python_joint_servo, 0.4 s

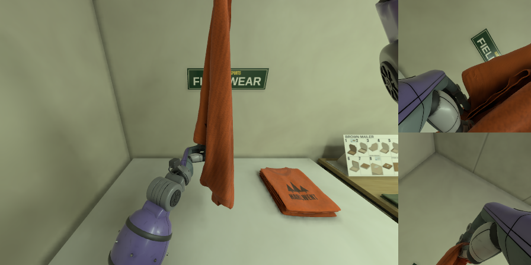R joints 130 19 -48 74 -142 73 -143, 517 -64 1723, 87 15 -47, 46 8 88, 0, tips 14 39 125, 21 49 125, 5 48 126, -12 47 122. L joints 29 2 -22 112 13 -38 91, 535 -44 1212, 42 -91 5, -91 -42 0, 18, tips 15 -30 124, 21 -63 125, 4 -63 125, -13 -63 121. Torso joints 534. Base. Head 0 23. Camera 103 0 1466, 92 0 -39, 0 -100 0
right.servo_j([2.277, 0.330, -0.844, 1.299, -2.478, 1.266, -2.499])
right.gripper.move(0.000)
right.move_thumb(0.014, 0.039, 0.125)
right.move_index(0.021, 0.049, 0.125)
right.move_middle(0.005, 0.048, 0.126)
right.move_ring(-0.012, 0.047, 0.122)
left.servo_j([0.512, 0.039, -0.378, 1.957, 0.231, -0.662, 1.591])
left.gripper.move(0.018)
left.move_thumb(0.015, -0.030, 0.124)
left.move_index(0.021, -0.063, 0.125)
left.move_middle(0.004, -0.063, 0.125)
left.move_ring(-0.013, -0.063, 0.121)
torso.move(0.534)
base.move(0.000, 0.000, 0.000)
head.move(-0.002, 0.398)

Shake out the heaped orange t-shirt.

right.move_thumb(0.021, 0.080, 0.102)
right.move_index(0.018, 0.024, 0.112)
right.move_middle(0.005, 0.034, 0.119)
left.gripper.move(0.008)
left.move_thumb(0.015, -0.035, 0.124)
left.move_index(0.021, -0.055, 0.125)
left.move_middle(0.004, -0.057, 0.125)
left.move_ring(-0.013, -0.056, 0.121)
